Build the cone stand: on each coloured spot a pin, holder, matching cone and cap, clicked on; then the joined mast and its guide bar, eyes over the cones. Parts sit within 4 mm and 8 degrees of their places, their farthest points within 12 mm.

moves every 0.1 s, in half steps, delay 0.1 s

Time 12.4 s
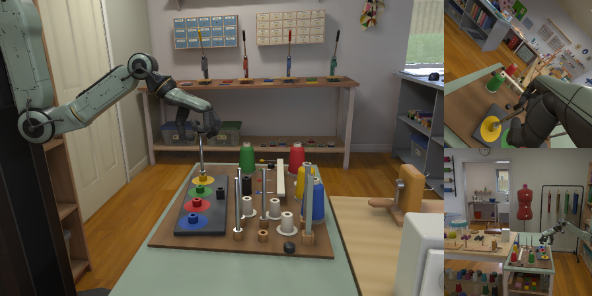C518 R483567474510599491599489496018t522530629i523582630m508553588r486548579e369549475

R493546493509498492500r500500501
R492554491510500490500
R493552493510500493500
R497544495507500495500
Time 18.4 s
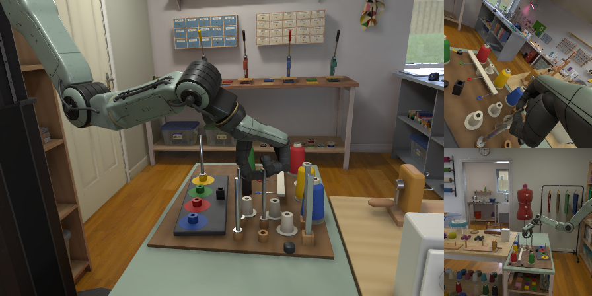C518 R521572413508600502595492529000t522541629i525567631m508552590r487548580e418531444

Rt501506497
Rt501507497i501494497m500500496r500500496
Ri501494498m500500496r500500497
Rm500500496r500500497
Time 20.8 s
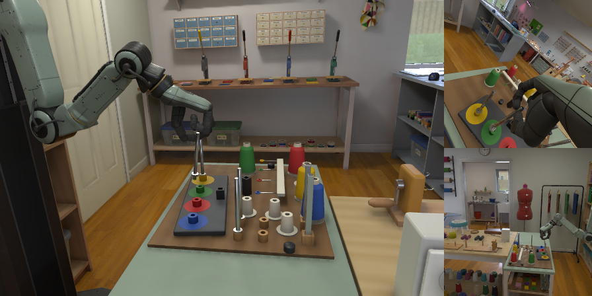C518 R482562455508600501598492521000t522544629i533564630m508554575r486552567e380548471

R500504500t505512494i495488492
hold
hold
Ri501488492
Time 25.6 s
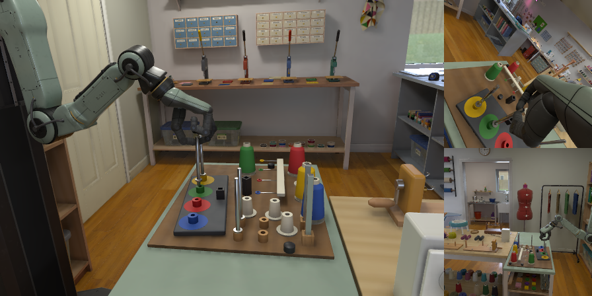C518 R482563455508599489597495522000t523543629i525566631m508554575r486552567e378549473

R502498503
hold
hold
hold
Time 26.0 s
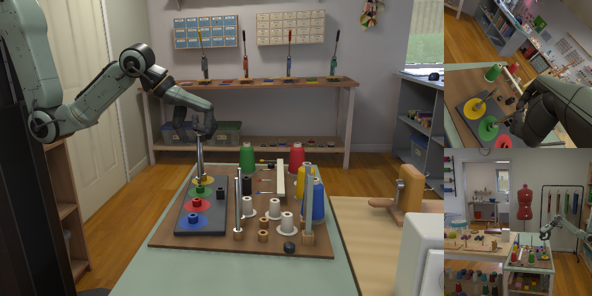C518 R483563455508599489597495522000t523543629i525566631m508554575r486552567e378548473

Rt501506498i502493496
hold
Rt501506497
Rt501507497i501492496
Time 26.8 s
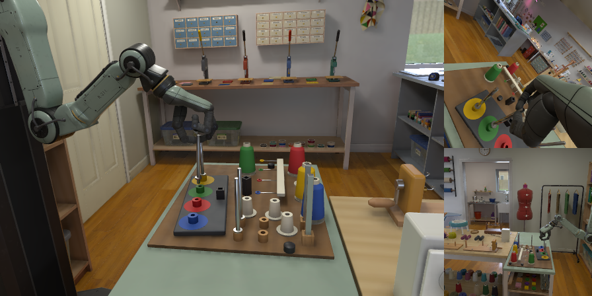C518 R483563455508599489597495522000t523543629i526566631m508554575r486552567e378548473

Ri501491495
Rt501508496
R499500498499500496500t501509496
R496500498498500494500i501491494
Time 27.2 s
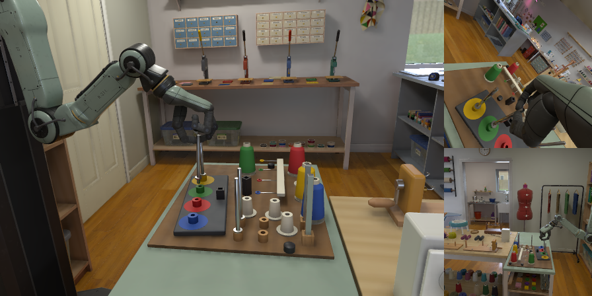C518 R483563455508599489597495522000t523543629i526566631m508554575r486552567e378548473

R495502496499500491500
R495504496499500491500i501490494
R496506498
R500508500
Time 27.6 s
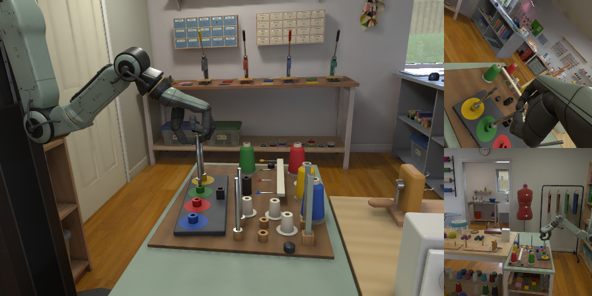C518 R482563455513598488597489522000t523543629i525566631m508554575r486552567e374549474

R500512500
R500514500
R498514501t502510495
R498516501t502511495i502489493
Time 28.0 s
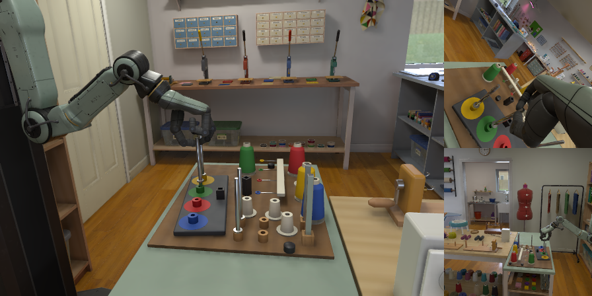C518 R482564454514598488597489522000t523543629i525566631m508554575r486552567e373549475

Rt502512495i503488493
hold
hold
R502500499i497487492
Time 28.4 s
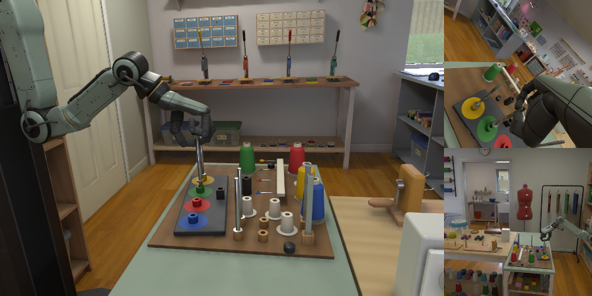C518 R482565455514598487597489522000t523544627i531565630m508554575r486552567e372549475

R500478500t501509496i497493497
R498478501i497492496
R498488504t502509496i500492496
Rt502510495i500491495
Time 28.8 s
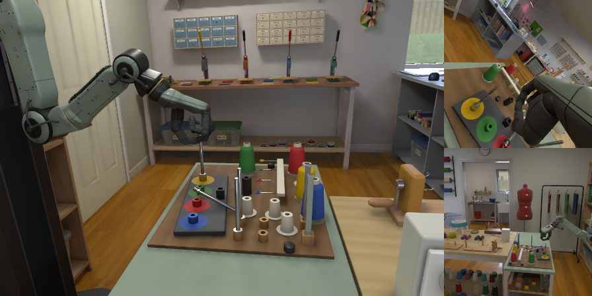C518 R482563455514598488597489522000t522548627i528560628m508554575r486552567e373549474

hold
Ri502491495
Rt502506497i501496497m500500502r500499503
Rt501496500i499507500m500500505r500498506
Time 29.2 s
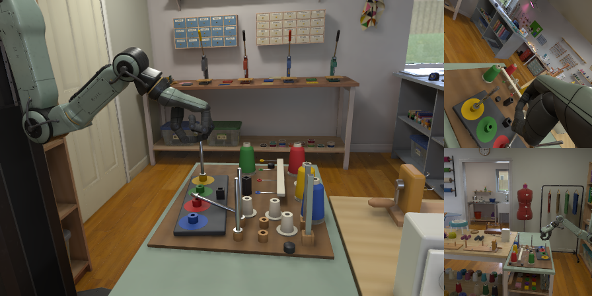C518 R482563455514598488597489522000t521548627i526561629m508554575r486552567e373549474

Rt501488502i498515501m500497510r500496509
Rt500487503i498516502m500499507r500497509
Rt500491501m500500504r500499507
Ri500504501m500501506
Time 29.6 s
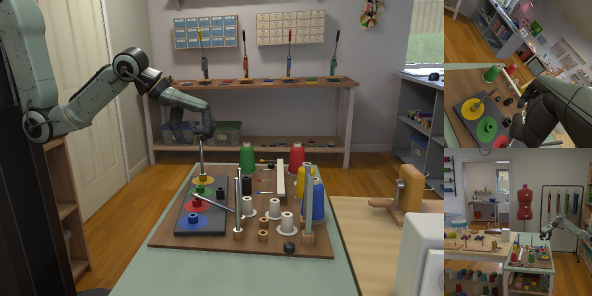C518 R482563455514598488597489522008t522537629i524576630m508552584r487547577e373549474

Rt500500499
Ri500499500
hold
hold
R502502496500506500500i500499500
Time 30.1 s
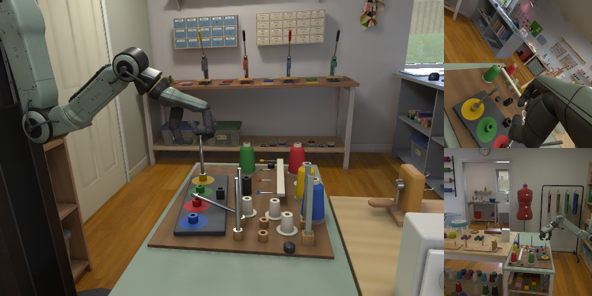C518 R482563455514598488597489522010t522536628i524577631m508553590r487548580e373549474

R504506492503514501500
R509510489506524501500
R511514485506530501500
R513516484506534501500
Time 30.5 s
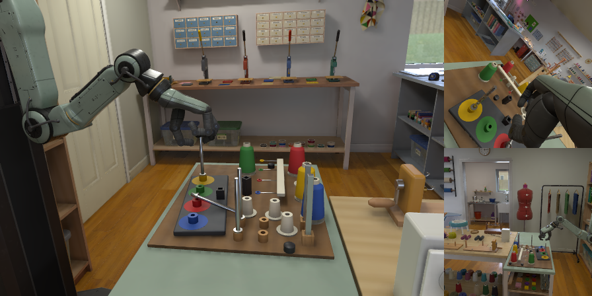C518 R483564454512599488599489512009t522536628i524576631m508553590r487548580e373549474

R514518481504538499500
R514518481504538499500
R514518481506538498500
R514516481506538498500
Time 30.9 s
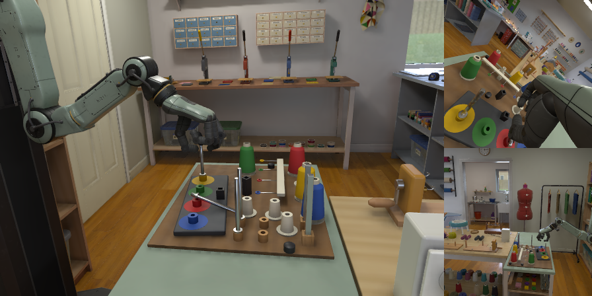C518 R486568450508599490598490484009t522536628i524576631m508553590r487548580e374549474

R514516481506538498500
R512516482506538498500
R512518482503538498500
R512518482503536498500
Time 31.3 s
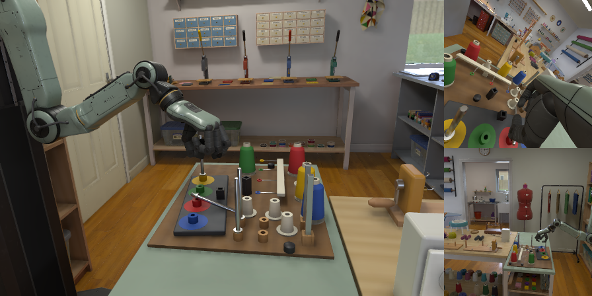C518 R489572446507600493589491456009t522536628i524576631m508553590r487548580e377549474

R514516481505536497500
R514516481505538497500
R512518482505538497500
R512518482504538495500
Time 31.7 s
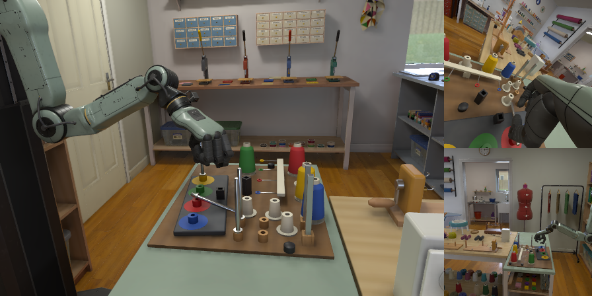C518 R492576442507600495573491432009t522536628i524576631m508553590r487548580e382548474

R511518480504538495500
R512516482504536495500
R512516482504536495500
R512518482502538496500
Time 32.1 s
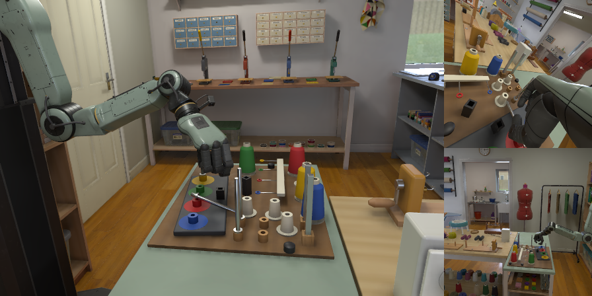C518 R495579438510599496550492414009t522536628i524576631m508553590r487548580e387547473

R512518482501538494500
R512518482501538494500
R512518482501538494500
R512516482501536494500
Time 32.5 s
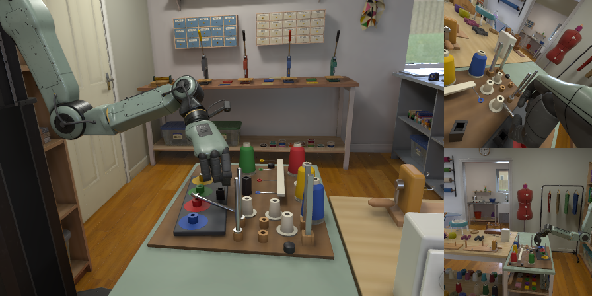C518 R497584434513599495523492403009t522536628i524576631m508553590r487548580e395546473

R512516482501536494500
R513516484500538493500
R513518484500538493500
R511518485501534494500
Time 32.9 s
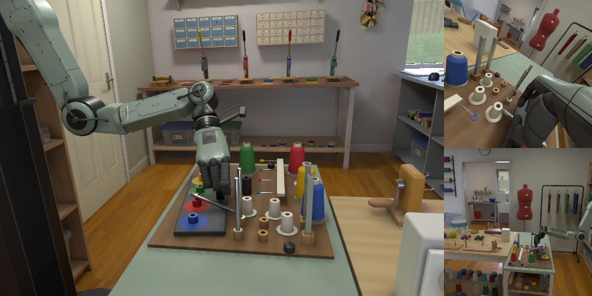C518 R500587430516598492494493400009t522536628i524576631m508553590r487548580e404543473

R510518486499530496500
R506520488498524497500
R504520492499516498500
R502516496502508499500
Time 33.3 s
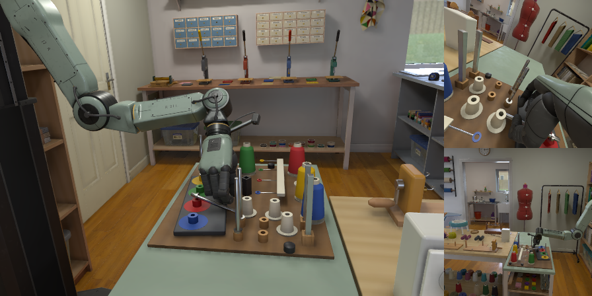C518 R503592426517598487471493405009t522536628i524576631m508553590r487548580e412540472

R502510499
hold
hold
hold
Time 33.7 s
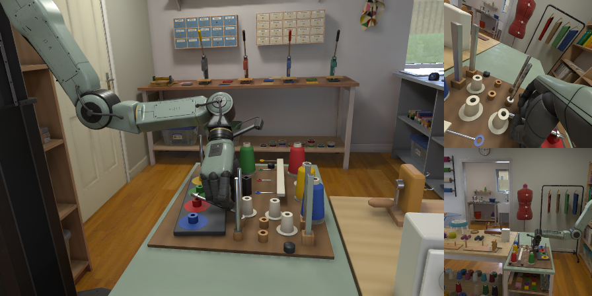C518 R503594426517598487467494406009t522536628i524576631m508553590r487548580e414539471

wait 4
R499514498499504498500
R499526498497506499500
R499530498498504501500
R500526500
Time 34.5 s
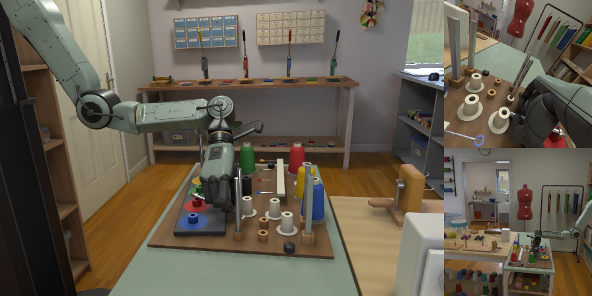C518 R503597426517597486465493407009t522536628i524576631m508553590r487548580e414539471

R500520500
R500510500
R498510501
Rr500500502
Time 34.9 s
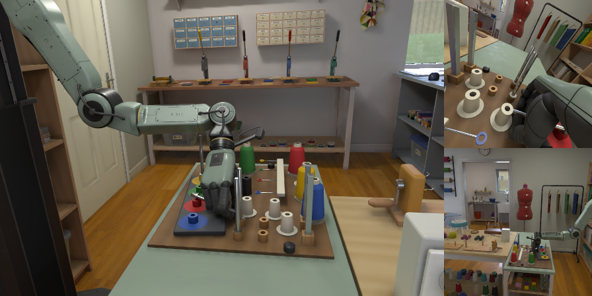C518 R503600425517598486465493407009t522536628i524576631m508553590r487548578e415538471

Rr500500503
hold
Rr500500504
hold
Rr500500504
hold
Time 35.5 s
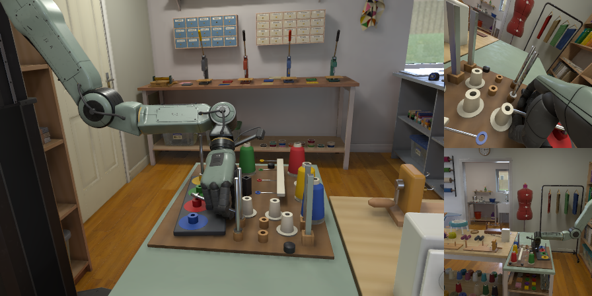C518 R503600426516598486465493407009t522536628i524576631m508553590r487548579e416538471

Rr500500504
hold
Rt500501500i500498500r500500503
R499510498502502503500t501500500i500499500r500500501
R499508498503502508500t501503499i501497499m500500499r500501500
R500504500505500511500t501508497i501493497m500499496r500501497
R500502500507500514500t501512495i502489495r500500496
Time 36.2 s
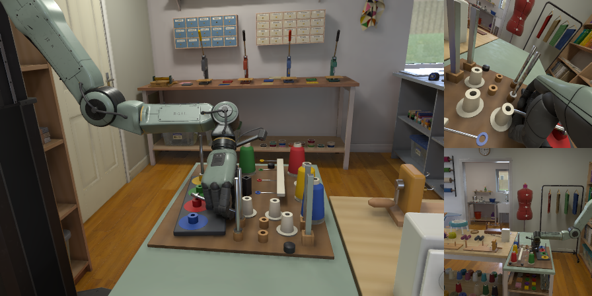C518 R503601425513598488464493407008t522537628i524575630m508553590r487548579e418537471

R502500499506502513500t501511496m500500496r500500496
R502500499504502509500t501506498i501495498m500500496r500500497
Rt500500501i500500501m500500496r500500497
R499502498t500496502i499502502m500500496r500500497
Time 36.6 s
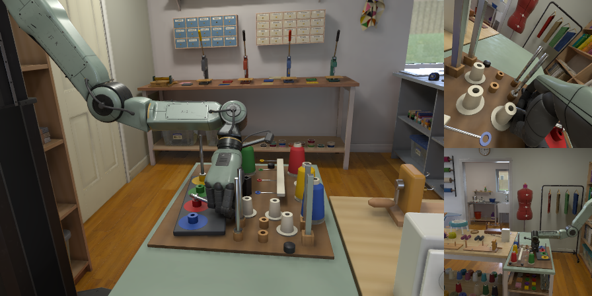C518 R503601426503600492464493407000t523545626i525568628m508552584r487549575e423534470

R500502500m500500496r500501497
R500502500t500500501i500500501m500501498
Rt500500501i500502501m500501500r500501500
Rm500500502r500500502
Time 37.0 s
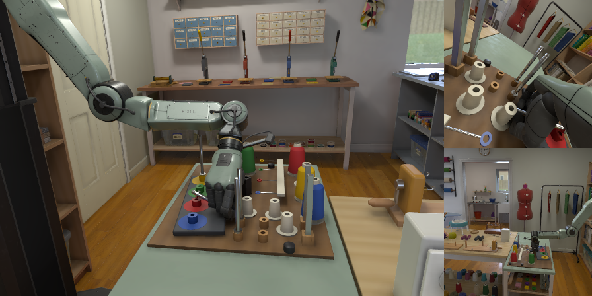C518 R503601425503600492464493407000t523541627i525569629m508552580r487550571e424534470

Rt500501500i499500500m500500504r500500503
Rt499499500i499502500m500500504r500499503
Rt500501500i500498500m500500504r500499503
Rt500502500m500500501r500500501
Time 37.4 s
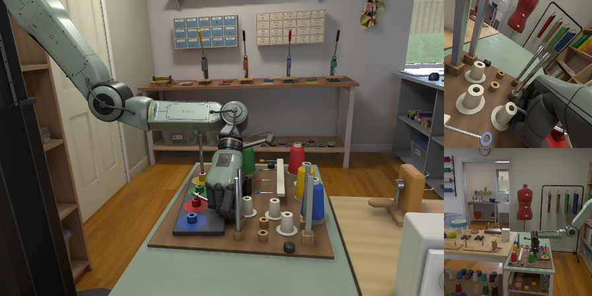C518 R503602425503600492464493407000t523542628i524570630m508553583r487550574e424534470

Rm500500499
Rr500501499
Ri500498499m500500498r500500499
Rr500500499
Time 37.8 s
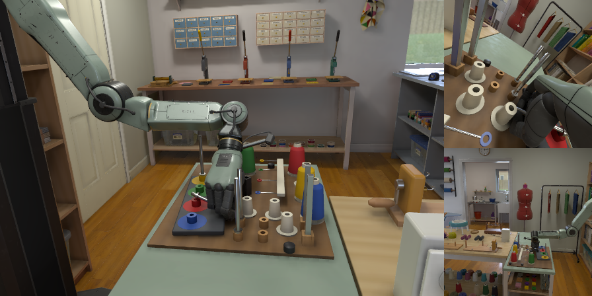C518 R503602425503600492464493407000t523543628i524569630m508553584r487550575e423534470

hold
R500498500t500502499
R502490499
R502480499
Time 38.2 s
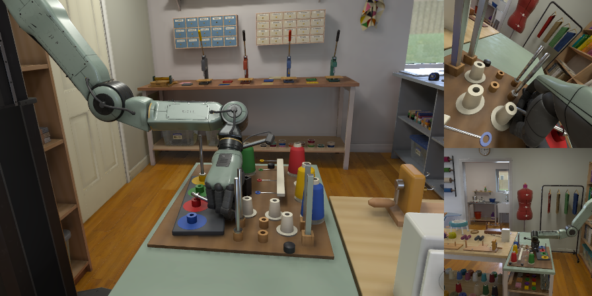C518 R503601425503600492464493407000t523543629i524569630m508553583r487550574e423534470

R503470498
R504464499
R504458499
R503452501
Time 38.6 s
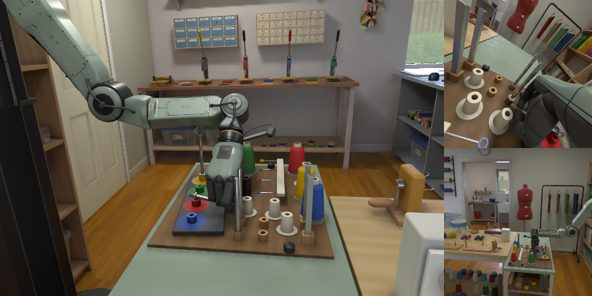C518 R503595425503600492464493407000t522543628i524569630m508553583r487550574e423534470

R502448503
R499446506
R490448507
R481452511
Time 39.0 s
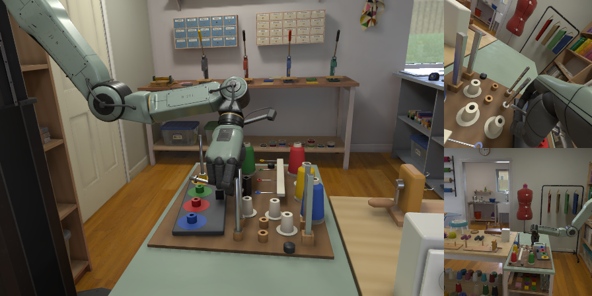C518 R504584426503600492464493407000t522543628i524569630m508553583r487550574e423534470

R470456513
R464460515i500498500r500500499
R462464516t500502499m500500499
R461468517m500500498r500500498
